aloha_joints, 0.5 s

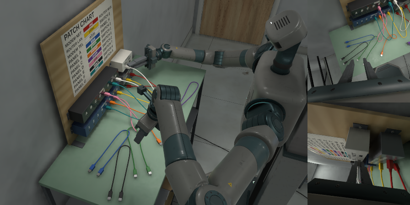R joints 39 43 -34 86 -50 39 -163, 752 -194 151, 51 86 0, 0 0 -100, 12. L joints 129 73 -105 135 -82 83 -134, 473 336 258, 35 -10 -93, -26 -96 1, 36. Torso joints 633. Base. Camera 211 977 1054, 24 -70 -67, -94 -34 2
[2.244, 1.275, -1.825, 2.349, -1.429, 1.449, -2.331, 0.28, 0.683, 0.744, -0.601, 1.498, -0.870, 0.672, -2.848, 0.09, 0.633, 0.000, 0.000, 0.000]

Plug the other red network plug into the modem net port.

[2.247, 1.277, -1.823, 2.353, -1.427, 1.452, -2.329, 0.28, 0.665, 0.761, -0.594, 1.525, -0.873, 0.647, -2.840, 0.21, 0.633, 0.000, 0.000, 0.001]
